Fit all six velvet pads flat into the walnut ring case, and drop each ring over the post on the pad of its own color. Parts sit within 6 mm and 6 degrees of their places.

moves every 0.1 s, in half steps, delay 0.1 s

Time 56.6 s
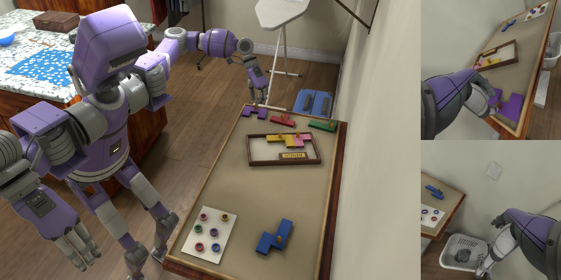C542 R425639333500600500580500441096t515488623i521606624m504606625r487607622e346635341 L539695529500600500449500586020t515470624i524436625m506436625r490460566e457642563

hold
L500510500
L500522500500502500500
L501530502
L500532500
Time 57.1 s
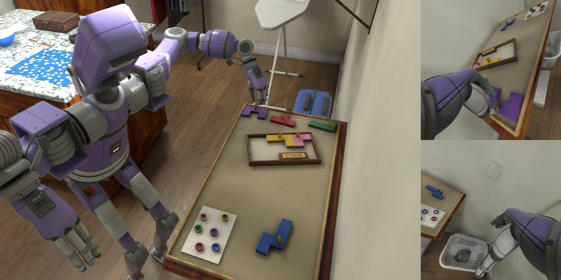C542 R425639333500600500580500441096t515488623i521606624m504606625r487607622e346635341 L539699529500600500450500586020t515470624i524436625m506436625r490460566e458642563

L500524500
L500514500
L500508500
L500502500
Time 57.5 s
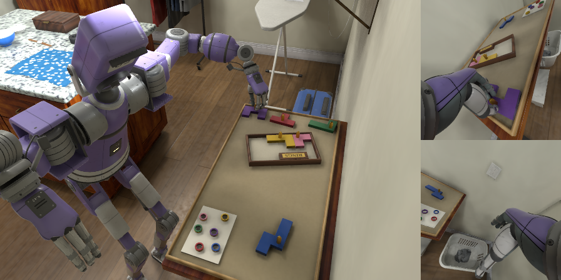C542 R425639333500600500580500441096t515488623i521606624m504606625r487607622e346635341 L539703529500600500450500586020t515470624i524436625m506436625r490460566e458643563

hold
hold
Lt500496500i500505500m501504500
hold
Li500505500m500505500
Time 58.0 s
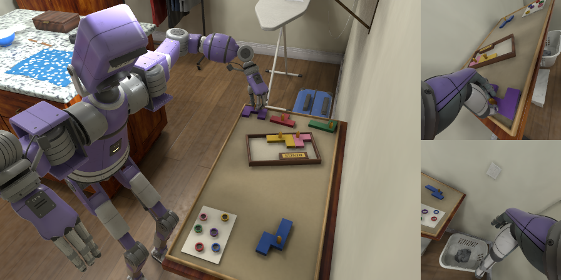C542 R425639333500600500580500441096t515488623i521606624m504606625r487607622e346635341 L539703529500600500450500586016t516469624i524438626m506438625r490460566e458643563

Lt499497500i500506500m500505500
Lt499497500i500505500m500505500
Lt500497500i500506500m500505500
Lt500501500i500506500m499500500
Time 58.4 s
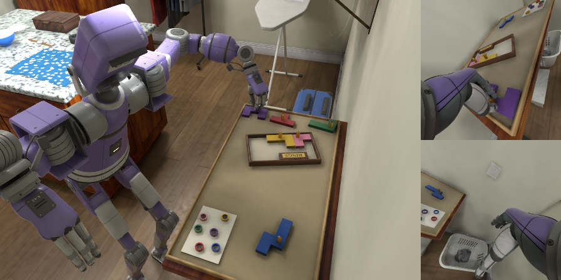C542 R425639333500600500580500441096t515488623i521606624m504606625r487607622e346635341 L539703529500600500450500586008t515466624i524444626m507443626r490460566e458643563

Lt500496499i500502499m500501499
Lt501491497i499503498m500503498r500500497
Li499501498
Lt501492498i499503499m500504499
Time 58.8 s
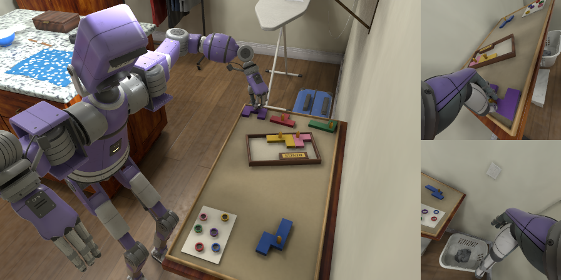C542 R425639333500600500580500441096t515488623i521606624m504606625r487607622e346635341 L539703529500600500450500586005t515465624i524445626m506444625r490460565e458643563

Li499504499r500500497
hold
Lr500500497
hold
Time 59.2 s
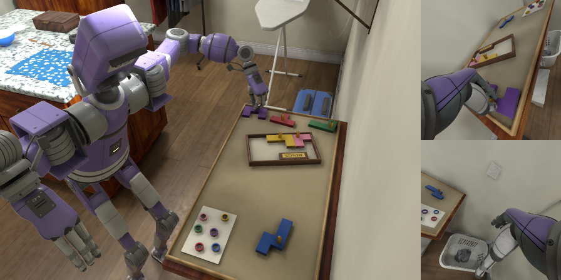C542 R425639333500600500580500441096t515488623i521606624m504606625r487607622e346635341 L539703529500600500450500586005t515465624i524445626m507444626r490460561e458643563

L500492500r500499497
L500478500
L499458498500498500500
L499436494500494500500r500499499
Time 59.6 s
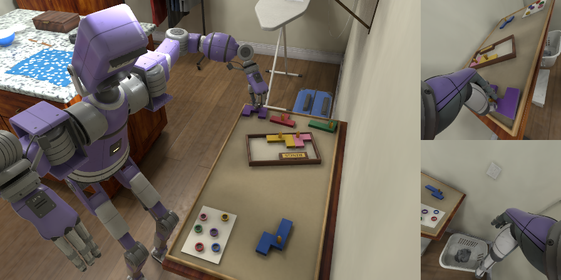C542 R425639333500600500580500441096t515488623i521606624m504606625r487607622e346635341 L539699529500600500449500586005t515465624i524445626m507444626r490459558e457642563

L501430479500482500500t501492498m499505498r500499499
L504440458500462500500t501491497i499505498r500499498
L505460442498448501500t501490497m499505497e489476501
L503480437498442501500r500499499
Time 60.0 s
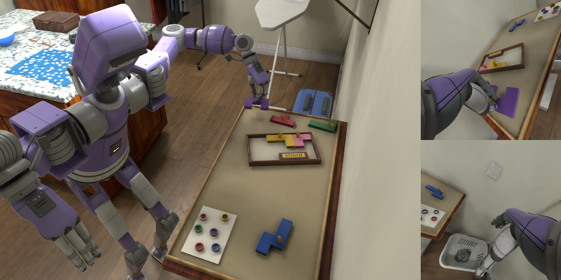C542 R425639333500600500580500441096t515488623i521606624m504606625r487607622e346635341 L539686522500600501433500574004t516464624i524446626m506444626r490458557e455636563

L503494437500442500500
L501500437500444500500
L499500434498442501500e535484490
L495500436498442501500e548502488
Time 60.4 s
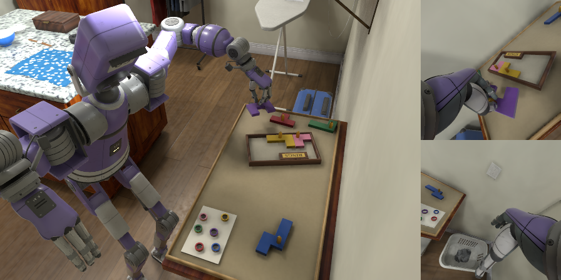C542 R425639333500600500580500441096t515488623i521606624m504606625r487607622e346635341 L539685509499600501408499540004t516464624i524446626m506444625r490457556e459630562

L494500438499440498500e563512483
L494498438499440498500e576518479
L493498439499442498500
L490500438500442500500
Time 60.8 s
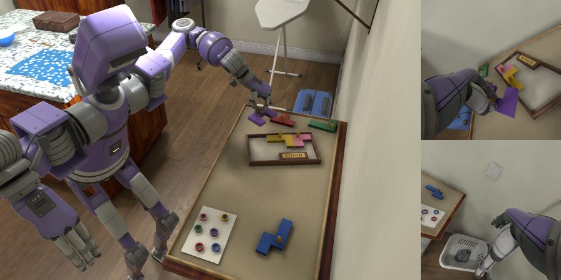C542 R425639333500600500580500441096t515488623i521606624m504606625r487607622e346635341 L538685495500600500400500497004t516464624i524446625m506444625r490457556e475634557

L486500438500442500500
L484500439500442500500
L485502447500452500500
L490504465501468502500
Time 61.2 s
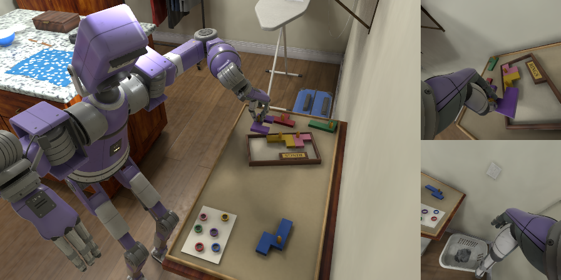C542 R425639333500600500580500441096t515488623i521606624m504606625r487607622e346635341 L535685481501600500410500456004t516464624i524446625m506444625r490457556e497641542

L492504479501478502500
L493506481501482502500e530506465
L494508478501482502500e529486468
L495506480500482500500t500491497m500504498e524472473
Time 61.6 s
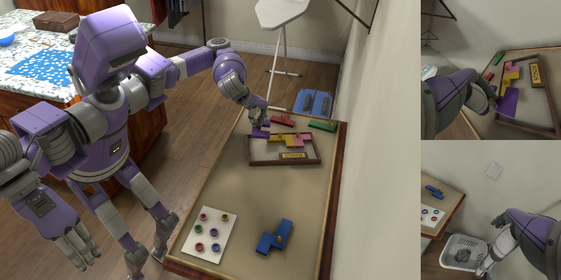C542 R425639333500600500580500441096t515488623i521606624m504606625r487607622e346635341 L533686475500600500420500440004t516464624i524446625m506444625r490457556e504642534

L493506481500482500500e523472469
L491522478501478502500e527482460
L492540475501476502500e528496457
L494540483500484500500e518506469
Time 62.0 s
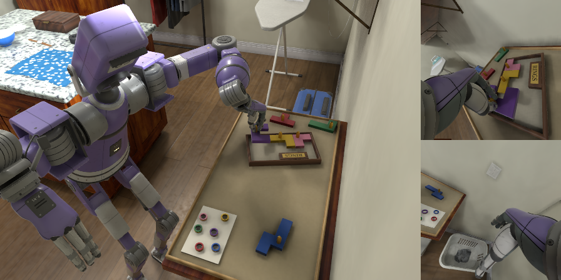C542 R425639333500600500580500441096t515488623i521606624m504606625r487607622e346635341 L532691471499600501431500428004t515464624i524446626m506444625r490457556e509638526

L497530493e507508488
L500516500
hold
hold
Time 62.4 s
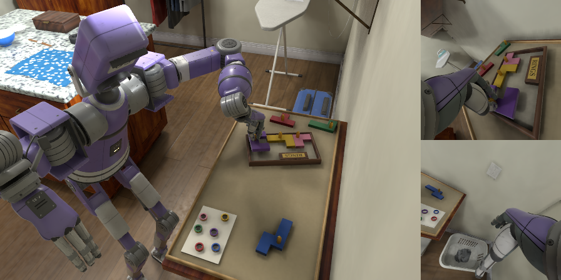C542 R425639333500600500580500441096t515488623i521606624m504606625r487607622e346636341 L531695470500600500433500426004t515464624i524446626m506444625r490457556e510639525

hold
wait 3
L499500498501504497500
L498504496502510495500
L496506495504510494500
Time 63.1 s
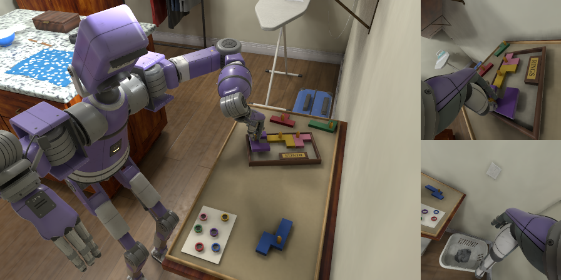C542 R425639333500600500580500441096t515488623i521606624m504606625r487607622e346636341 L531695469502600501430502428004t515464624i524446626m506444625r490457556e510640525

L497506499
L500508500
L500510500
L500510500
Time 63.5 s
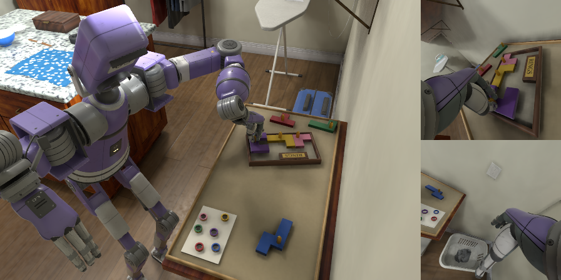C542 R425639333500600500580500441096t515488623i521606624m504606625r487607622e346636341 L531697469503600502429504430004t515464624i524446626m506444625r490457556e510640524

L500510500
L498510501
L497510504
L496510506
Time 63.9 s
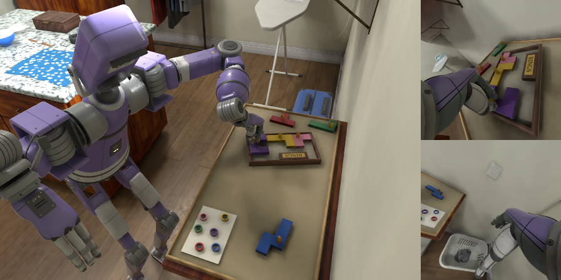C542 R425639333500600500580500441096t515488623i521606624m504606625r487607622e346636341 L531699470503600502429504430004t515464624i524446626m506444625r490457556e510641524

L498508505
L499506503
L500504500
Lt499491498i498506498
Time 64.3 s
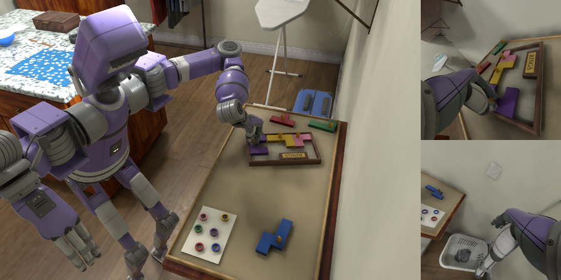C542 R425639333500600500580500441096t515488623i521606624m504606625r487607622e346636341 L531701470503600502429504430004t515464624i524446626m506444625r490457556e510642525

hold
hold
L500502500t500492497i499505498
Lt500497499i500502499m500502499
Lt500501500i500499500m500499500
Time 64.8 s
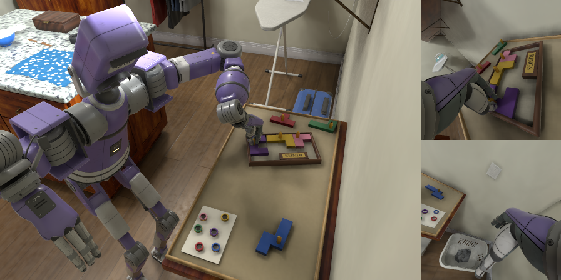C542 R425639333500600500580500441096t515488623i521606624m504606625r487607622e346636341 L531701470503600502429504430005t515464624i524445626m506443625r490457556e510642525

Lt500501500
Lt500502500i500498500m500498500
L500500500t500502500i500498500m500498500
L500486500t500504500i500496500m500496500
L499468498500502500500t500505500i500491500m500494500r500502504
L501450488500508500500i500493500r500501505
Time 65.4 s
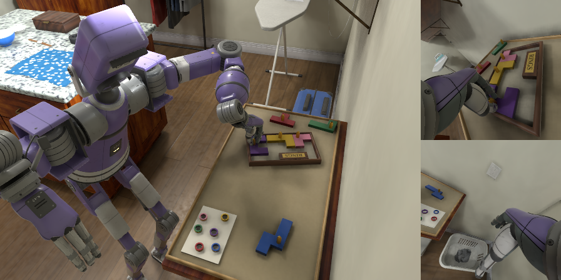C542 R425639333500600500580500441096t515488623i521606624m504606625r487607622e346636341 L531699470503600502429503430012t515468624i524441626m506440625r490457556e510641525

L503440474500516500500t500502500r500501505
L505456446500534500500i500499500r500501505e513476472
L505478420501552502500m501500500r500501505
L506492408501558502500r500501504
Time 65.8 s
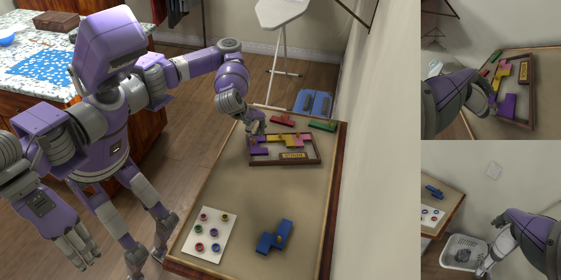C542 R425639333500600500580500441096t515488623i521606624m504606625r487607622e346635341 L531689461503600502417503445020t515471624i524435626m506436625r490459563e512636520

L507498405501558502500
L507500405501558502500
L507502405499560503500
L507502405498560501500e511492463
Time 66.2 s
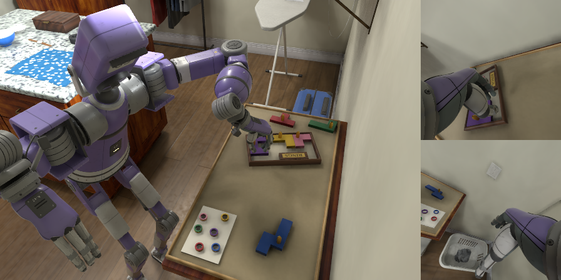C542 R425639333500600500580500441096t515488623i521606624m504606625r487607622e346635341 L533688441502600502401502486020t515471624i524435626m507436625r490459566e516636510

L506500408498558501500
L506500408498560501500
L507500405498560501500
L507500405498560501500
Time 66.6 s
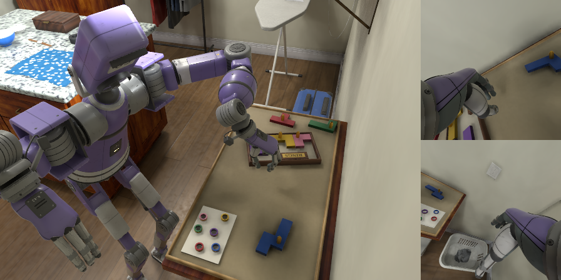C542 R425639333500600500580500441096t515488623i521606624m504606625r487607622e346636341 L534688421501600501405501530020t515471624i524435626m507436625r490459566e519635502

L507500405499560503500e508500456
L507502405499560503500e506494448
L507502405498560501500
L508500407498558501500
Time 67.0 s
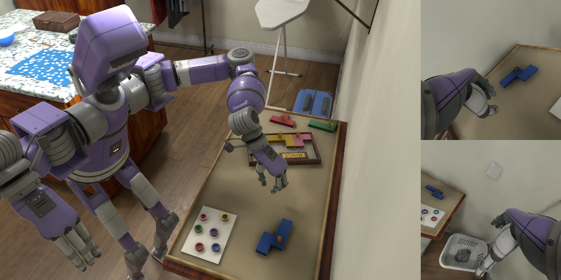C542 R425638333500600500580500441096t515488623i521606624m504606625r487607622e346635341 L536688400500600502427499569020t515471624i524435626m507436625r490459566e520634491

L508502407498558501500
L508502407498560501500
L507506410496558502500
L506516421496548502500
